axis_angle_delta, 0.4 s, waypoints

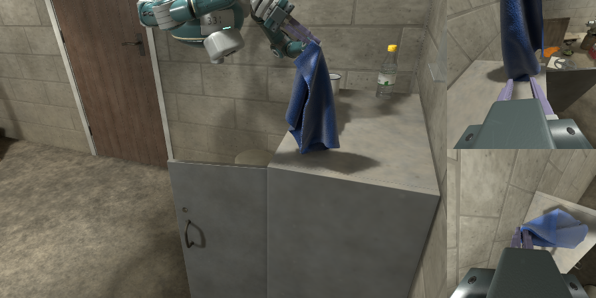R 488 141 1242, 52 62 -59, -22 -57 -79, 3. L 376 226 1050, 75 -47 -47, -53 -85 -1, 37. Camera 1237 -397 1435, -82 29 -49, 36 93 -7

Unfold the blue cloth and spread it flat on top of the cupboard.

right position: 0.0 0.0 0.0; rotation: 0.21 0.88 -0.42 0.1; gripper: 0.0
left position: 1.6 -2.1 3.8; rotation: -0.01 -0.02 -1.00 17.7; gripper: 3.3
